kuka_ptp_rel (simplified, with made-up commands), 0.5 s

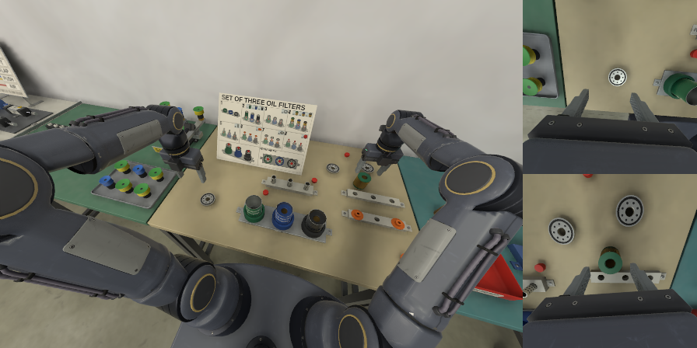R joints 2 43 0 60 -20 76 -3, 596 -279 94, 0 0 -100, 10 -100 0, 74. L joints -3 0 -16 106 -21 70 -6, 354 350 152, 0 0 -100, 0 -100 0, 77. Torso joints 462. Base. Camera 47 20 621, 62 16 -77, 25 -97 0

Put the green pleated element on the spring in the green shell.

R: PTP_REL {A1 1.00, A2 1.41, A3 -0.33, A4 2.63, A5 -0.18, A6 -4.22, A7 0.26}
L: PTP_REL {A1 0.04, A2 0.00, A3 -0.02, A4 0.10, A5 -0.01, A6 -0.11, A7 -0.03}
